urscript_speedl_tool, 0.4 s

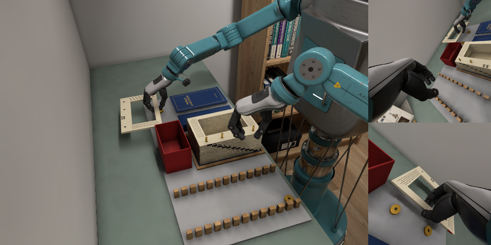R -145 671 912, -6 100 -1, -98 -6 -19, 13, tips 15 32 124, 23 61 125, 7 61 125. L 133 477 526, 1 100 0, 99 0 -16, 20, tips 15 -29 124, 24 -64 126, 7 -64 125. Base. Camera 748, -3 64 77, 100 5 0

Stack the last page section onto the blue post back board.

speedl(in_tool([0.000, 0.009, -0.149, 0.00, 0.00, 0.00]), a=5) # right
rq_move(255) # right
set_thumb([0.000, 0.000, 0.000]) # right
set_index([0.000, 0.000, 0.000]) # right
set_middle([0.000, 0.000, 0.000]) # right
speedl(in_tool([0.000, 0.000, 0.000, 0.00, 0.00, 0.00]), a=5) # left
rq_move(200) # left
set_thumb([0.000, 0.000, 0.000]) # left
set_index([0.000, 0.000, 0.000]) # left
set_middle([0.000, 0.000, 0.000]) # left
set_base([0.000, 0.000, 0.000])
